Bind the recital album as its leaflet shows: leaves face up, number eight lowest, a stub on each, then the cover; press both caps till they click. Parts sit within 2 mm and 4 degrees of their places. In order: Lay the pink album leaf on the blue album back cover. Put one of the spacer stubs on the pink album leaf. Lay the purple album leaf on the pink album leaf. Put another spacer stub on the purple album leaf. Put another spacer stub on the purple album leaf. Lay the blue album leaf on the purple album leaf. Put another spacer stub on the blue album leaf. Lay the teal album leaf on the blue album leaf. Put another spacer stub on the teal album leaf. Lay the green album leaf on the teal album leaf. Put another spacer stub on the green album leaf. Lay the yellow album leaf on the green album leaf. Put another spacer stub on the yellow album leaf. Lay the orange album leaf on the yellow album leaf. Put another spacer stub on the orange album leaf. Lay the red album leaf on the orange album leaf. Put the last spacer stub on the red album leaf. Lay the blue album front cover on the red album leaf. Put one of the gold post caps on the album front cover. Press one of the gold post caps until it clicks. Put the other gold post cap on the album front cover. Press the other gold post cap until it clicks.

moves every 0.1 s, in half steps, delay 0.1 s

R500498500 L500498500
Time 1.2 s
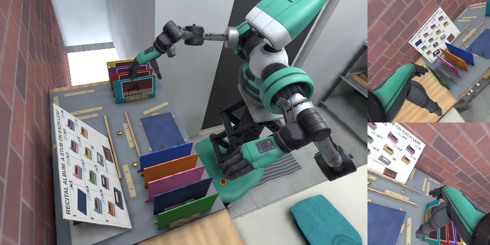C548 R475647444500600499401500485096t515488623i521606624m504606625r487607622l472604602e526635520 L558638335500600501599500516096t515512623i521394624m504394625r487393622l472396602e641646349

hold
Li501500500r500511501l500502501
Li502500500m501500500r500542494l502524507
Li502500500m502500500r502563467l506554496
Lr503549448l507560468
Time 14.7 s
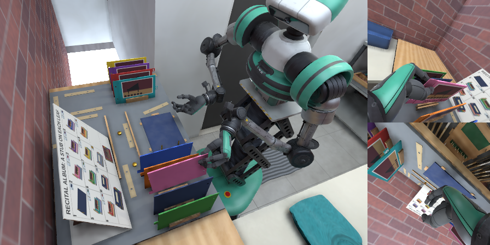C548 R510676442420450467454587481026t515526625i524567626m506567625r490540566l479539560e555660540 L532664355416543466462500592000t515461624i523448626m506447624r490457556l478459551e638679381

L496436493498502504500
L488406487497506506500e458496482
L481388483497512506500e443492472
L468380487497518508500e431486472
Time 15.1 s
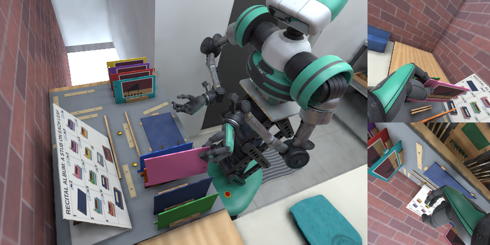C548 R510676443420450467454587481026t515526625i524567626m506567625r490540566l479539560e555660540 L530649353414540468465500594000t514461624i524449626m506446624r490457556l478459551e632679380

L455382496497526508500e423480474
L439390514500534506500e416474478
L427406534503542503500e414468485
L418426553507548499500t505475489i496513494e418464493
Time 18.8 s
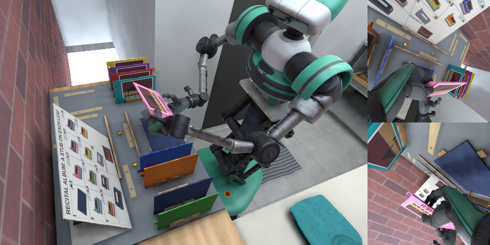C548 R492672438434431469440573467026t515526625i524567626m506567625r490540566l479539560e549658536 L488657401487518597544413522000t515461624i524449626m506446624r490457556l478459551e586654367

Ri500494500m500495500
Rt500505500i500494500m500495500 Li496515493m500508497
Rt500505500i500494500m500495500
Rt500505500i500494500m500495500
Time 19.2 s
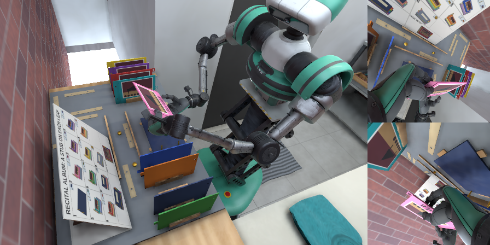C548 R492672438434431469440573467014t515532625i524560626m506561626r490540566l479539560e549658536 L488657401487518598544413522000t515461624i525449625m506446625r490457556l478459551e586654367

Rt500505500i500493500m500494500
Rt500505500i500494500m500494500 Lt506473488m499510496
Rt500505499m500494499
Rt500506498i499495498m500497498
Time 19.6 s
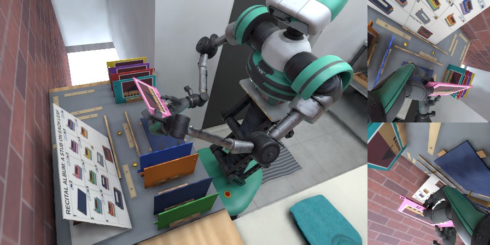C548 R492672438434431469440573467002t515537625i524553627m506555626r490540566l479539560e549658536 L488657401487518598544413522000t515461624i527451625m507445625r490457556l478459551e586654367

Rt501516494i497492496m499494496r500501498l500500498
Rt503525489i496488494m499490493r500500497 Lt507473488i492514493m498510495
Rt503526488i497487494m499489493r500500497l500500497
Rr500500497
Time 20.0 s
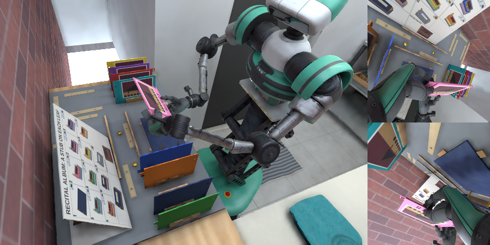C548 R492672438434431469440573467000t515539624i523552626m506554625r490540564l479539558e549658536 L488657401487518598544413522000t515461624i527450625m507446626r490457556l478459551e586654367

Rm499489494r500500497l501501498
Ri495487495m500489495r500500497l501501498
Rt503525489r500500497l500501498
hold
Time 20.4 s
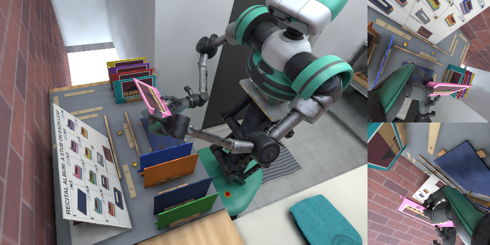C548 R492672438434431469440573467000t515539624i526552626m505553625r490540560l479540555e549658536 L488657401487518598544413522000t515461624i525450625m507446625r490457556l478459551e586654367

Ri494487494r500501497l500500498
hold
Rt503525489l500501498 Lt506479491i495511495m499508496
Lt502493498i498504499m500503499
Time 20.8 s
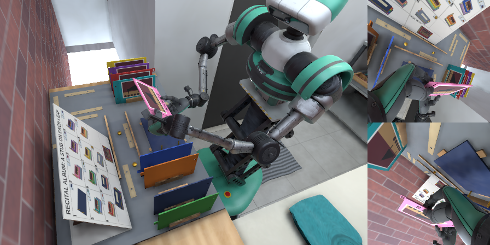C548 R492672438434431469440573467000t515539624i523552626m507553625r491541557l479541553e549658536 L488657401487518598544413522000t515461624i525450625m506446625r490457556l478459551e586654367

Rr499501499l500501499 Lt500501500i501500500m500499500
Lt500501500i501499500m500499500
Lt501501500i501496501m500498500
Lt501501500i500496500m500497500
